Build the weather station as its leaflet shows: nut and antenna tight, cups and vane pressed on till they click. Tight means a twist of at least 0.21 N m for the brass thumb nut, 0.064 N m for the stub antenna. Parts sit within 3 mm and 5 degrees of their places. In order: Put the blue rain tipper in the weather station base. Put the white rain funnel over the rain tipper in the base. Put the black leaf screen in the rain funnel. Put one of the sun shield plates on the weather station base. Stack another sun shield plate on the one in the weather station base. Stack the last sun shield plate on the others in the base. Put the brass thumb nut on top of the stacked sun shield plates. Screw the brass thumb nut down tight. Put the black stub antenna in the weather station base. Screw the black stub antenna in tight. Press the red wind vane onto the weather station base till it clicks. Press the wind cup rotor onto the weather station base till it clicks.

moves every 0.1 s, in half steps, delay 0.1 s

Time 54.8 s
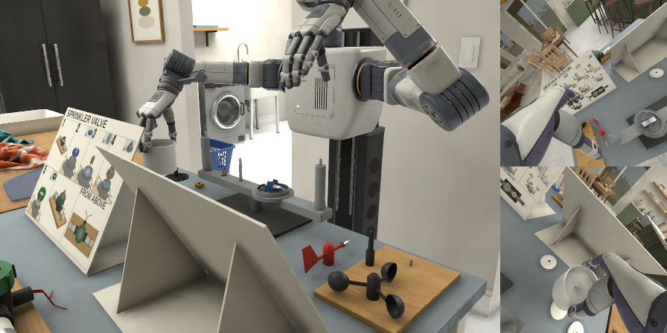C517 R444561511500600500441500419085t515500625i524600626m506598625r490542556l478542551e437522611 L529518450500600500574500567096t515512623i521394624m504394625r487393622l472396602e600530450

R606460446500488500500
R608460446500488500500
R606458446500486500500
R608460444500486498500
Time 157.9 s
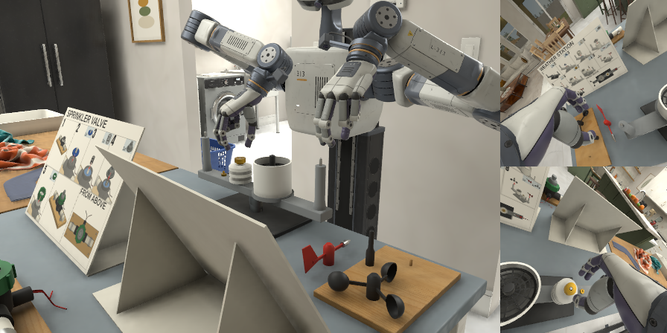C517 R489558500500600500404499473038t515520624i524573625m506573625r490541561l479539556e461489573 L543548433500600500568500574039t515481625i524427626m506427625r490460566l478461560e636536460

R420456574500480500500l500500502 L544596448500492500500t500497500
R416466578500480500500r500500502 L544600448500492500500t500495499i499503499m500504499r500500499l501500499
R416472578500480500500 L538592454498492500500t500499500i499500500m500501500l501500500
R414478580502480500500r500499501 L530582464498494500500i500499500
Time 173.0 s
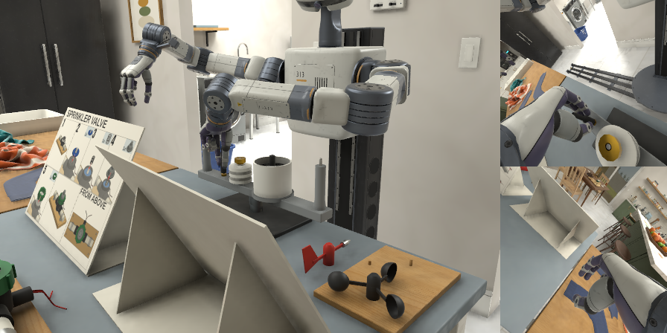C517 R413542571500600500439500421037t515521624i524573625m507573625r490540566l478539559e452517666 L481576510500600501532501405013t516469625i523441625m506441624r490459557l478458551e563534457

L502500500500398500500
L500498500500404500500i500498500m500498500r500500502l500501501
L500500502500410500500i501498501m500498501r500500504l501503503e520446496
L500500502500414500500r500501503l500502505e506440502
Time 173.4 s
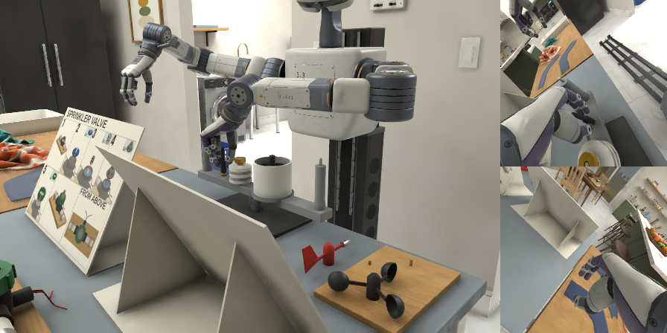C517 R413541571500600500439500421037t515521624i524573625m507573625r490540566l478539559e452517666 L481576510500600501583500444020t515471625i523436625m506436624r490459558l478459552e572525454

L502500500500414500500r500501506l500501503
L502500500500408500500l500500502
L500500500500402500500r500499503l501500502
L498500500500394500500r500500502e434488528
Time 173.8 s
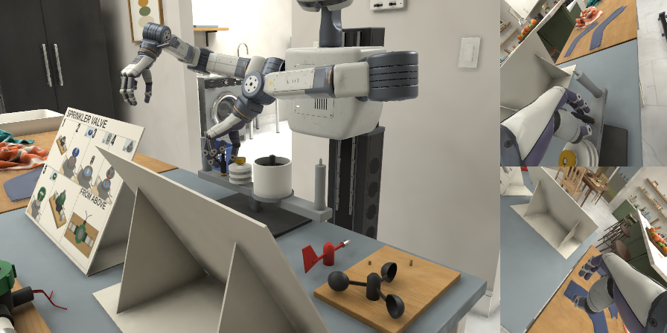C517 R413541571500600500439500421037t515521624i524573625m507573625r490540566l478539559e452517666 L482577510500600500600500500021t515471625i524435626m506435625r490460564l478461556e568518456

L498500500500386500500r500500502l500500502
L498500502498380498500l500500502e400488552
L498500502498378498500
L498500502498376498500e398488572
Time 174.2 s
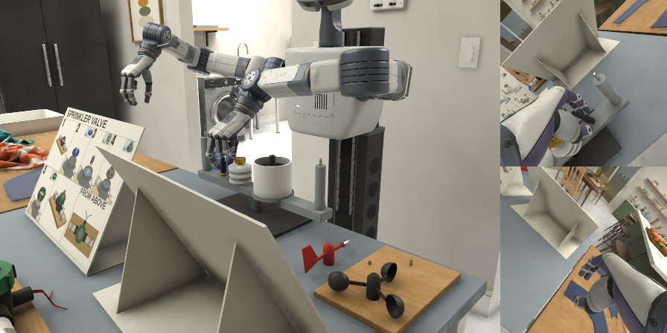C517 R413541571500600500439500421037t515521624i524573625m507573625r490540566l478539559e452517666 L481576510499600501574500568021t515471625i524435626m506435625r490460566l478461559e551517465

L500500502500374498500e408458582
L502498500498400498500e434438574
L502498500498444498500
hold
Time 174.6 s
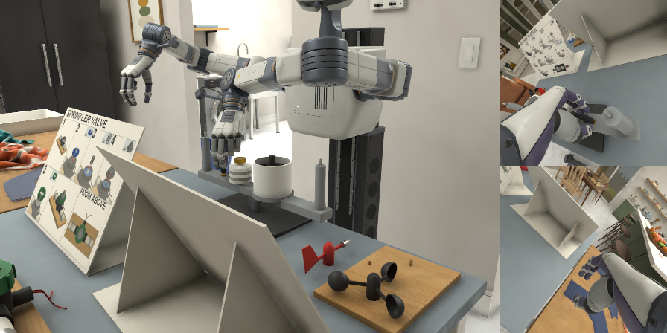C517 R413542571500600500439500421037t515521624i524573625m507573625r490540566l478539559e452517666 L481576510498600500510501599021t515471625i524435626m506435625r490460566l479461559e538509477

hold
L500500500500500498500
hold
hold
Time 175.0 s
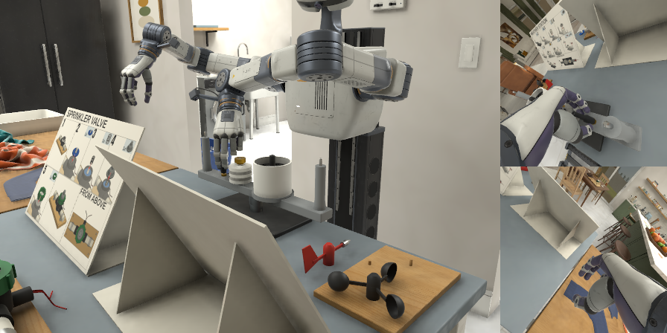C517 R413541571500600500439500421037t515521624i524573625m507573625r490540566l478539559e452517666 L481576510499600499507501600021t515471625i524435626m506435625r490460566l479461559e538509477

hold
hold
L500500498500492500500t500494500i500507500m500505500e496488508
L500500500500486500500e494484512
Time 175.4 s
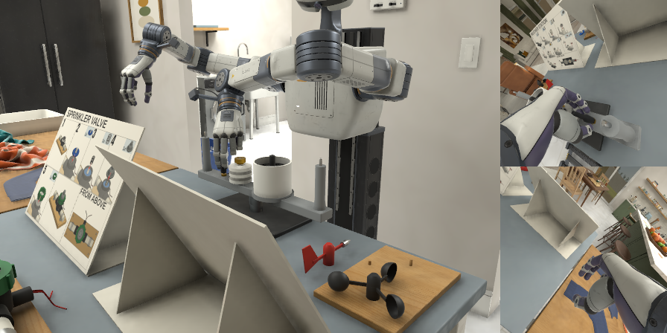C517 R413541571500600500439500421037t515521624i524573625m507573625r490540566l478539559e452517666 L481576510500600499506501600021t515471625i524435626m506435625r490460566l479461559e538509478

L500500500500496500500t500494500i500507499m500505500e500474510
L500500500500518500500t500498499m500501500e510478498
L500500500500558500500t500495498i499505498m500502499r500500499l500500499
L502500500502594500500t501491497i499505498m500503498r500500497l501500497
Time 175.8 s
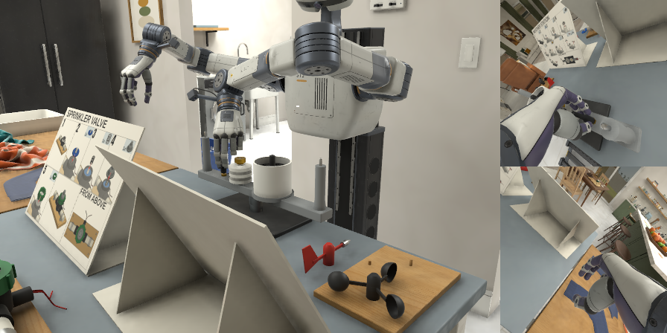C517 R413542571500600500439500421037t515521624i524573625m507573625r490540566l478539559e452517666 L481576510500600499510501600011t515466624i524441626m506440625r490460566l478461559e540504478

L502500500502616500500
L502498500500622500500t501491497i499505498m500503498r500500497l501499497
L500498500500620502500t500490497i498506498m500504498r500500497
L500498500500618502500t500489496i498507498r500500497l500500498e596516440
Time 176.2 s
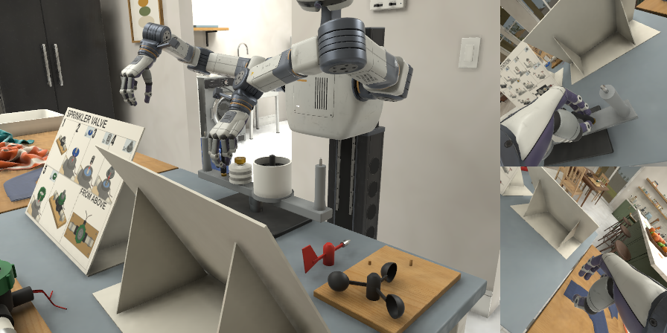C517 R413542571500600500439500421037t515521624i524573625m507573625r490540566l478539559e452517666 L482577510500600500575500566008t516464624i524442625m506441624r490460562l479460555e555505465

L500498500502610502500r500500497l500500498
L500498500502604502500r500500497l500500498
L500500500502594500500t501490497r500499497l500499498e550508478
L500498500500586502500
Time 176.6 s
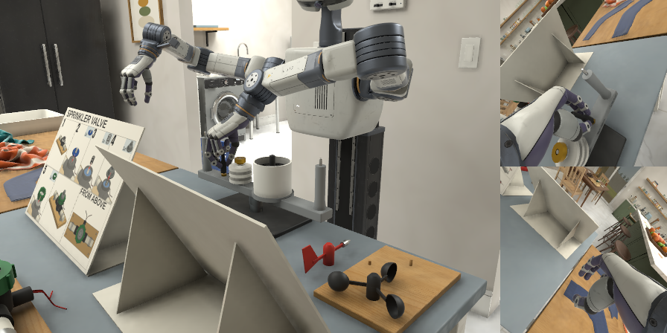C517 R413542571500600500439500421037t515521624i524573625m507573625r490540566l478539559e452517666 L482577510500600500600500500008t515464624i524442625m506441624r490460559l479460553e569508458

L498498500500578502500
L498498502500578502500r500499499l500499499e510544486
L498498502502578502500e498582486
L498498502500582500500e486610490
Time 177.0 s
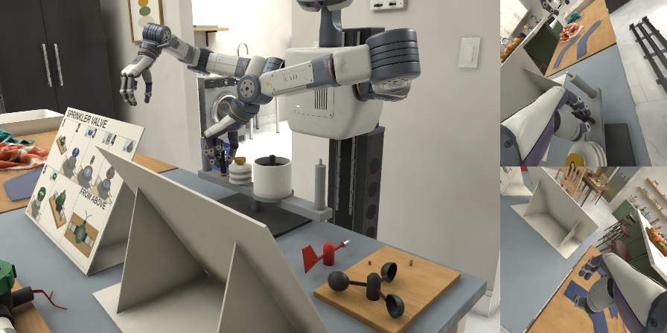C517 R413542571500600500439500421037t515521624i524573625m507573625r490540566l478539559e452517666 L482577510500600500587500450008t515465624i523443625m506441624r490459557l478459551e571516455

Re500500500 L498498500500590500500t501488496i499505498r499499499e466618504
L500500502500604500500
L500500502500598500500t500493498i500503499m500502499r500499500
L500498504500566500500t500499500i500501500m500501500r501501500
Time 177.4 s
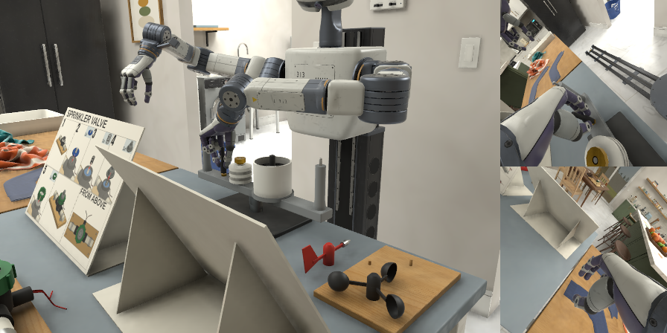C517 R413541571500600500439500421037t515521624i524573625m507573625r490540566l478539559e452517666 L481577510500600501542501409008t515465624i524443625m506441624r490458556l478458551e563533458

L500498502500510498500t500502500i500498500m500498500
L500500502498446498500t499503500i500496500m500495500
L502500500498406498500t499504499i500495500m500494500e558464474
L502500500500398500500m500497500e560442476
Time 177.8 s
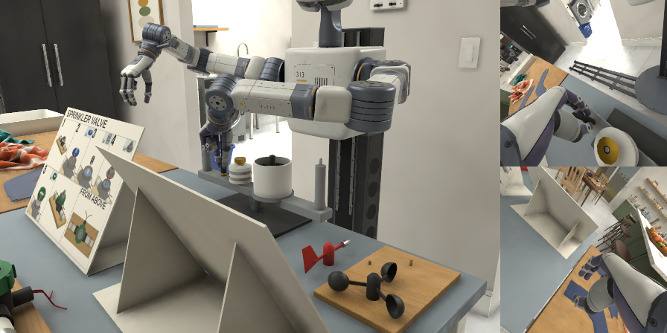C517 R413542571500600500439500421037t515521624i524573625m507573625r490540566l478539559e452517666 L481576510500600500546500411015t515469624i524440625m507438624r491459556l478458551e566531456

L502500500500404502500i500496500r500500502l500501501
L500500502500410502500m500499501
L502500502500410500500t500500501r499501505l500502505e510480498
L500500500500412500500l500501504
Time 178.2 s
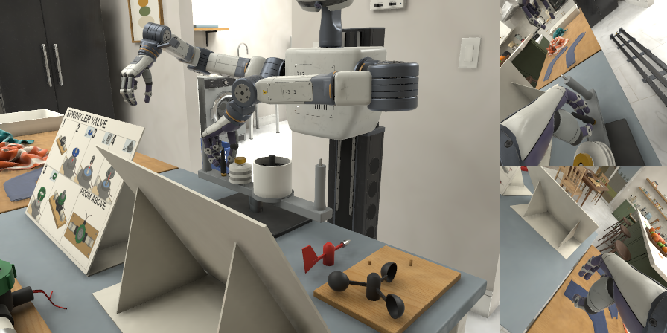C517 R413541571500600500439500421037t515521624i524573625m507573625r490540566l478539559e452517666 L481577510500600500590500456021t515472624i524435625m507436625r491459558l478459552e572522454

L500500500500406500500m500499500
L498500500500398500500r500500502l501500502
L498500502500390500500r500500502
L498500502500384500500r500500502
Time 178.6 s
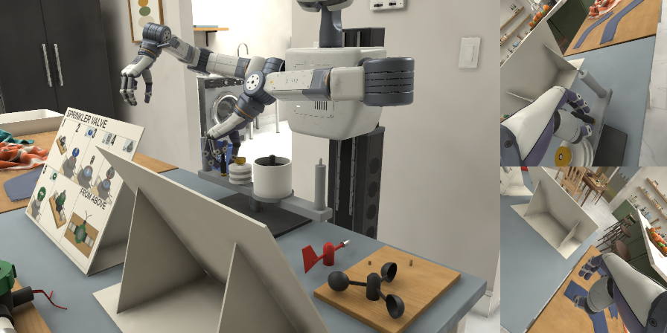C517 R413541571500600500439500421037t515521624i524573625m507573625r490540566l478539559e452517666 L482577510500600500598500518022t515472625i524435625m507435625r490460563l478461557e564521457

L500500500500380498500r500500502l500500502
L500500500498376498500r500500502e396494562
L500502502498376496500r500500502l500500502e398458576
L500500502498376496500t500498500i500501500m500501500e408420588
